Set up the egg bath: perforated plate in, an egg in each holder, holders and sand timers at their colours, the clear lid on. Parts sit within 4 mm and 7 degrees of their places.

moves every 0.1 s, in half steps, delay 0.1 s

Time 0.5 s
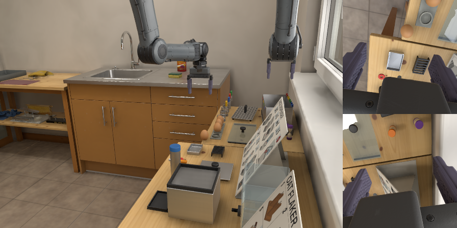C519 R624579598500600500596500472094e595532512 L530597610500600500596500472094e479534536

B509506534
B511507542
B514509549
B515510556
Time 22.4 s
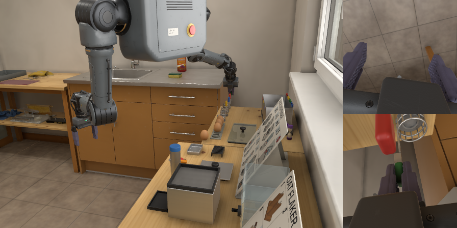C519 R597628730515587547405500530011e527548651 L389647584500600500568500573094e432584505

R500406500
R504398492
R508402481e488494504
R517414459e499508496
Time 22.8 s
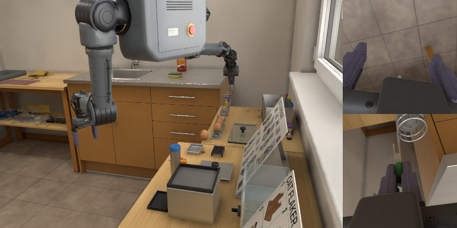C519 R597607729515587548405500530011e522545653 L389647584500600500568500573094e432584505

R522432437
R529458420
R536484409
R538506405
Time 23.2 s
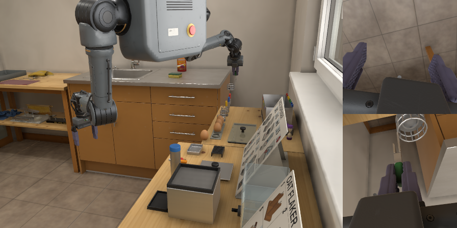C519 R602594714515587548405500530011e525550649 L389647584500600500568500573094e432584505

R536524406
R535538407e520542464
R532550414e511540466
R526564426
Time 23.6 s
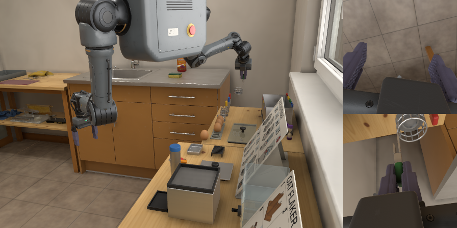C519 R610600694515587548405500530011e529559642 L389647584500600500568500573094e432584505

R523576439
R519588455
R511592471
R505578486
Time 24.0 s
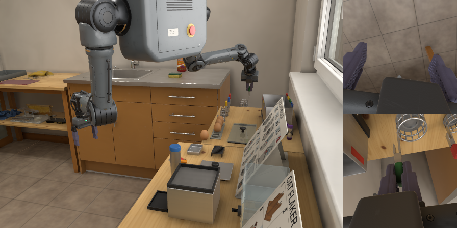C519 R615619682514587548405499530011e526559642 L389647584500600500568500573094e432584505

R501558494
R500536500
R500520500
R500512500
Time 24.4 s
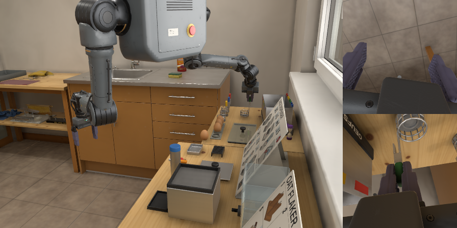C519 R615630680515587547405500530011e525557644 L389647584500600500568500573094e432584505

R500510500
R500506500
R501502502
hold
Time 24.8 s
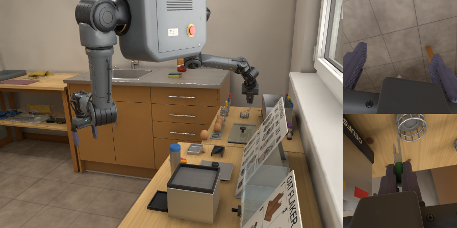C519 R615632680515587547405500530011e526557644 L389647584500600500568500573094e432584505

hold
R500502500500500500517
hold
hold
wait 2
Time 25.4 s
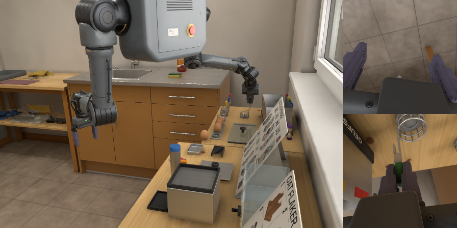C519 R615632680515587547405500530022e526557644 L389647584500600500568500573094e432584505

hold
hold
hold
R497480490
R491460479497506500500
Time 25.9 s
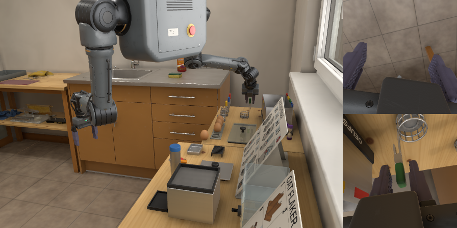C519 R615630679515587547405500530028e525557643 L389647584500600500568500573094e432584505

R486450473488526504500
R478448474480548510500
R461450479477558516500
R446456486476560518500e476448541
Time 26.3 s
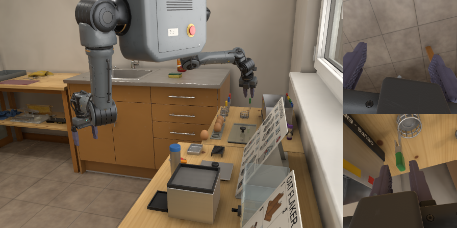C519 R609619674521593530419500558028e520557644 L389647584500600500568500573094e432584505

R437460491479562522500e473410564
R431460495480562523500e476390567
R428462495482560526500e484382561
R428462495485560527500e495378552
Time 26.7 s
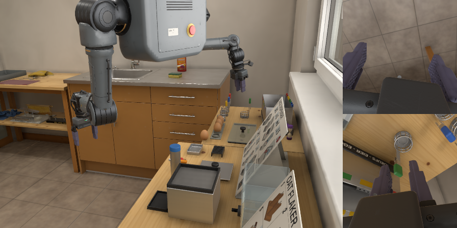C519 R595610672513599508454499589028e514535657 L389647584500600500568500573094e432584505

R426460496489562529500e502374542
R424460500492562529500e512374531
R426460502495560529500e519374521
R426458502499560531500e527374509
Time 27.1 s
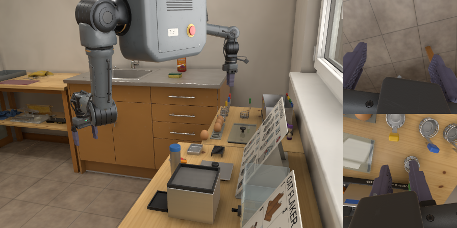C519 R578601672493600501499499600028e515507664 L389647584500600500568500573094e432584505

R427458504503560530500e533374500
R428460508505560529500e535380490
R428458508509560528500e535386480
R432458507512558526500e521410478 L500500500
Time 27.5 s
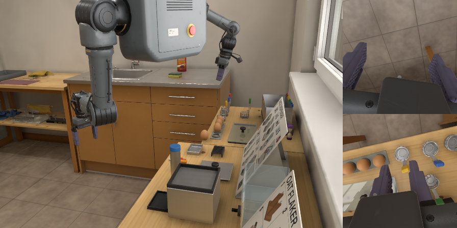C519 R562591674474595514545499589028e523480662 L389647584500600500568500573094e432584505

R446464506513548520500e505444484
R461472505511534514500
R480484503506518508500
hold
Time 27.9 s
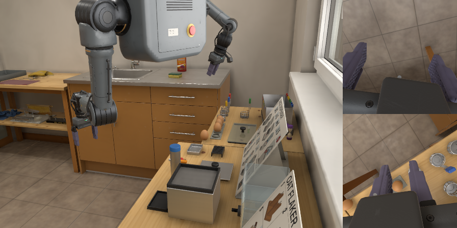C519 R553585674469591529568500574028e523471660 L389647584500600500568500573094e432584505

R500500500
hold
R500502500
R500510500e500510500 L500510500e500510500
R500526500e497526500 L500526500e500526500
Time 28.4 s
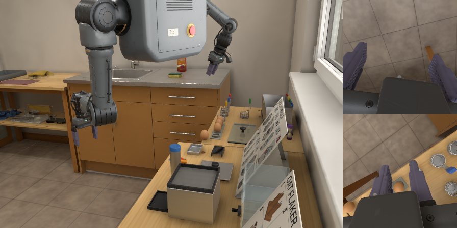C519 R553586675469591529568500574028e523472660 L389648584500600500568500573094e432585505

R500540500e500540500 L500540500e501538502
R500548500e503544500 L500548500e501542502
R500550500e504546502 L500550500e500542500
R500544500e500542500 L499544498e500540500
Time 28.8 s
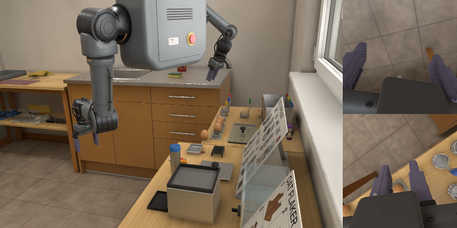C519 R553597674469591529568500574028e524482660 L389658584500600500568500573094e433594505

R500534500e496536498 L499534498e500540500
R500520500e493526498 L501520502e499534498
hold
hold
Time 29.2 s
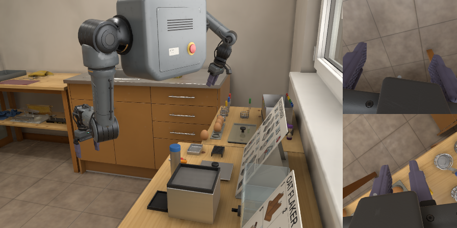C519 R553601674469591529568500574028e523487660 L389663584500600500568500573094e432600505

R501500502
hold
hold
R502512486496486495500
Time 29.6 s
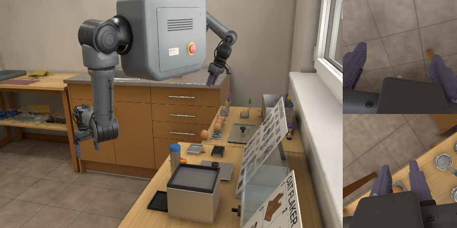C519 R553601675469591529568500574028e523487660 L389663584500600500568500573094e432600505

R505524474491472489504
R508534461488458484500
R510542454487446480509
R513548452490440477500
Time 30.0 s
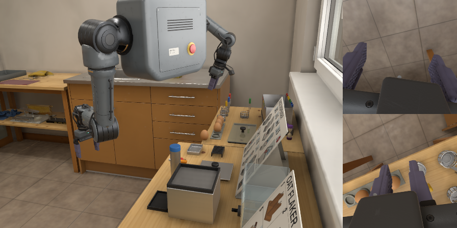C519 R555609667473596512542500591032e518494662 L389663584500600500568500573094e432600505

R513548452493440475510
R514548453495440474500
R514548456498440474504
R515546458502440473500
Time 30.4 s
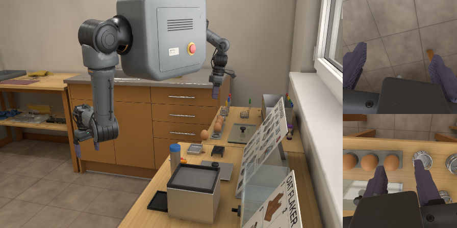C519 R558619656490600500496500600046e507505662 L389663584500600500568500573094e432600505

R514546459505442474504
R513548465508442474500
R512548473509442475500
R508542484508452481500
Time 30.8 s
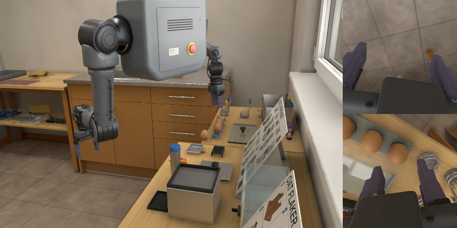C519 R561630648509599505452500588050e495519660 L389663584500600500568500573094e432600505

R504532495507466487500
R503516500505482494500
hold
hold
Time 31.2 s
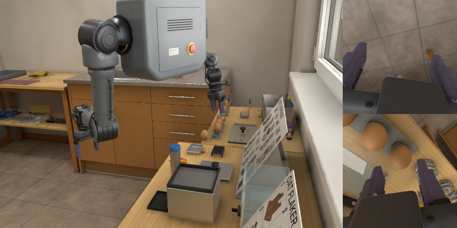C519 R562635648514598511438500578050e492525658 L389663584500600500568500573094e432600505

R500500500
R500504500
R500520500
R501536502
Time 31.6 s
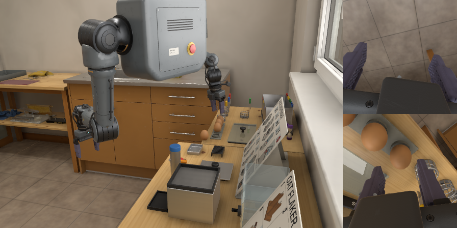C519 R562636648514598511438500579050e492526658 L389663584500600500568500573094e432600505

R502548503
R506554505
R506544505
R504528502
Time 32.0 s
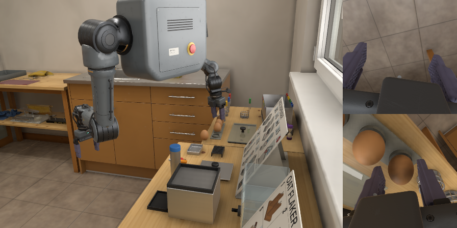C519 R563647649514599510438500579050e494534658 L389663584500600500568500573094e432600505

R501514502
hold
hold
R499498498502500499487
